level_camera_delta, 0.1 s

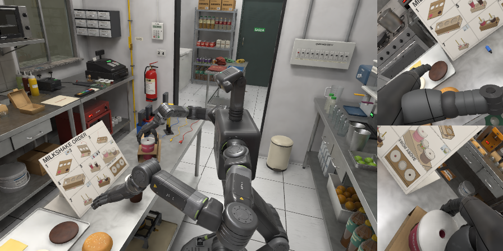R -209 719 1295, 0 100 0, -100 0 -6, 77, tips 15 2 124, 24 95 125, 6 94 125, -11 43 56, -22 42 51. L -206 658 680, 0 100 0, 96 0 -27, 96, tips 115 7 57, 26 -141 100, 5 -153 102, -17 -145 98, -38 -123 84. Base. Camera 1709, 2 42 91, 100 -4 0

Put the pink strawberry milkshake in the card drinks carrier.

R500478497500500500504t500498500i500502500m500503500r500500500l501500500 L500500500t500501500i500499499m500500500r500500500l500499500
